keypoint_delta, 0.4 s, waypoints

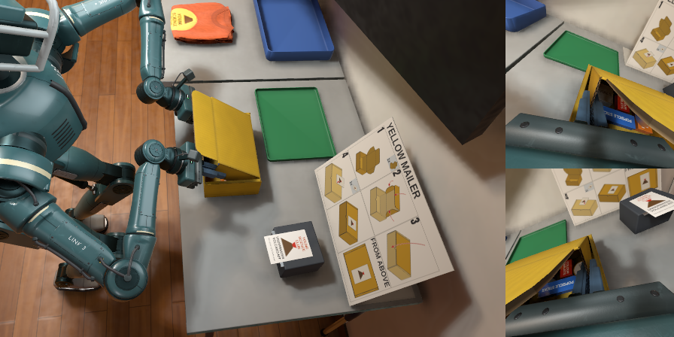R 23 951 563, 85 52 10, 7 9 -99, 3. L -4 954 773, 84 52 13, 21 -10 -97, 3. Base. Camera 1060, 10 85 52, 99 -12 0

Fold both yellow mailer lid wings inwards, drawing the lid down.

R501501500500502497499501505 L501500499501501493497503508 B500500500
